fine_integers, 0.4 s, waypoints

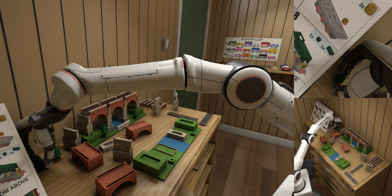R 652 623 45, 2 2 -100, 82 57 3, 38, tips 22 37 176, 33 96 178, 9 97 178, -14 57 94, -31 56 85. Base. Camera 72 667 417, 74 -59 -32, -62 -79 2
65247,62339,4452,14583,27688,367,3843,2161,3675,17637,3326,9632,17801,852,9664,17759,-1405,5706,9368,-3060,5588,8454,0,0,0

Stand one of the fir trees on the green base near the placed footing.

65222,62332,4359,14582,27687,368,3122,2151,4006,17638,3353,9216,17803,852,9251,17755,-1395,5712,9301,-3033,5592,8464,8,-2,0
